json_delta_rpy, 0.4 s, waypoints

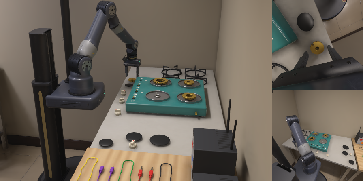R 305 375 885, 0 0 -100, -99 17 0, 67. Base. Camera 650 -1717 1650, -14 91 -38, 99 15 0

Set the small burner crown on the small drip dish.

{"arm": {"position": {"x": 0.7, "y": -2.2, "z": -26.1}}, "base": {"forward": 0.0, "left": 0.1, "turn_left": 0.0}}
